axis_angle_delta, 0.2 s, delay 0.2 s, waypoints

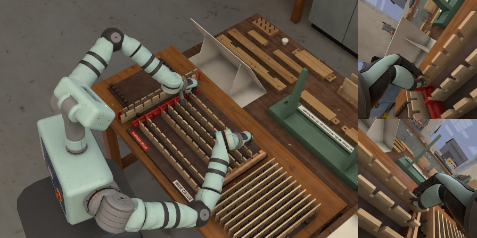R 661 -74 72, 18 5 -98, 97 16 18, 2, tips 13 31 104, 18 45 106, 3 46 105. L 603 269 78, 10 23 -97, -97 -17 -14, 2, tips 13 -31 104, 18 -45 105, 3 -45 105. Base. Camera -51 -904 1585, 28 55 -78, 89 -46 0

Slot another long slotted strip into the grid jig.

right position: 0.6 0.0 0.7; rotation: -0.28 0.96 0.03 6.9; gripper: 0.0; thumb: 0.1 1.0 -0.3; index: -0.1 -0.8 -0.3; middle: 0.0 -0.3 -0.1
left position: 0.6 0.0 0.2; rotation: -0.28 0.96 -0.01 6.4; gripper: 0.0; thumb: 0.1 -0.9 -0.3; index: -0.1 0.7 -0.3; middle: 0.0 0.3 -0.2
base: 0.0 0.0 0.1
